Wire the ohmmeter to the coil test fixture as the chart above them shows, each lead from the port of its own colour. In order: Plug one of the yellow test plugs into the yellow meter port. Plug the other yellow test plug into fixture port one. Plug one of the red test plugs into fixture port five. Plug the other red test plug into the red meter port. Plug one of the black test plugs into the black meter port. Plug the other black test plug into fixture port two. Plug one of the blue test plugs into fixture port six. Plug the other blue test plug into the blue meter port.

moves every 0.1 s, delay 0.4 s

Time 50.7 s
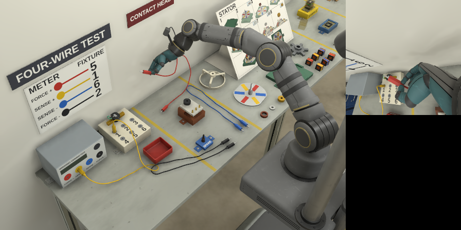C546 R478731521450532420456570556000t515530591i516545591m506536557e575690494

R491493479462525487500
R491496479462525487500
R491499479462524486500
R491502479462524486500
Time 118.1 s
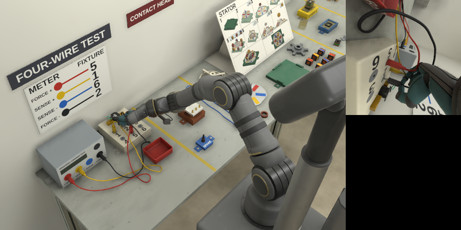C546 R450760496425544549440485421000t514530591i516545592m505537557e538687452

R501506501t503514493i503487492m500500498
R502508502t503514492i503487491
R502509503m500500498
R502509503m500500498
R503510503
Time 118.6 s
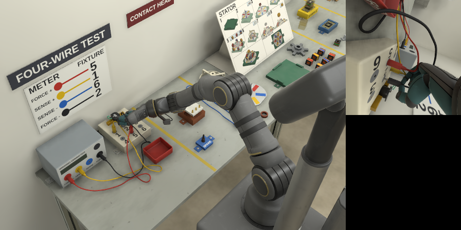C546 R450760496424544549440485421000t513530591i516544592m505537556e538688453

R503512503
R503513503
R504515504
R504517504
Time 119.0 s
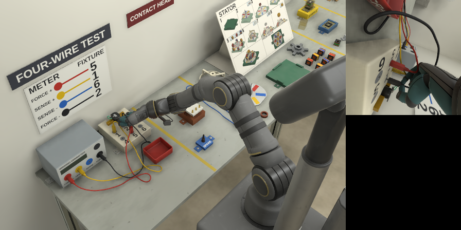C546 R450762496424543549441485421000t513531590i516544591m505537554e538689453

R503519503
R503520503
R503519503
hold
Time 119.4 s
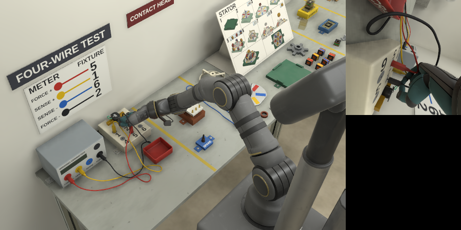C546 R451762496424543549441485421000t513531590i516545591m505537553e538689454

R499501502500500500500
hold
R499501502500500500500
hold
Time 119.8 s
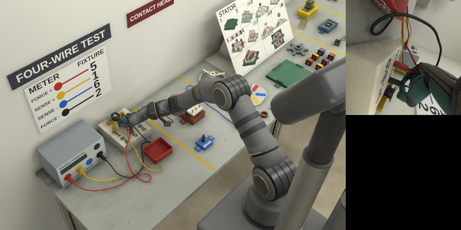C546 R450763497424542549441485421000t513532590i516546592m505537553e538690454

hold
hold
R500500501500500500500
hold
